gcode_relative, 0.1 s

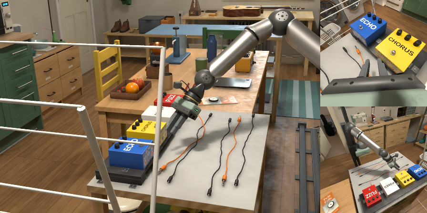R 204 -639 102, 53 -44 -72, -64 -77 0, 23. Base. Camera 1487 -242 712, -88 -30 -36, -31 95 -4

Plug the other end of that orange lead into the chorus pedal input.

G91 G1 X27.6 Y0.7 Z-0.9 A0.2 B-0.4 C5.0 S22.6
